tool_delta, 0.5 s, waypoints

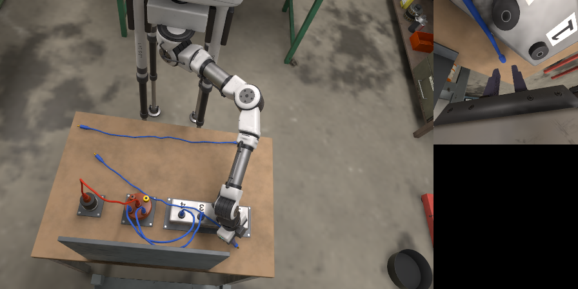R 265 1185 214, 33 91 -25, 62 -1 78, 26. Base. Camera 1256, 14 88 44, 99 -16 0

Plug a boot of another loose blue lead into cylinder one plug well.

R510494546502500501500
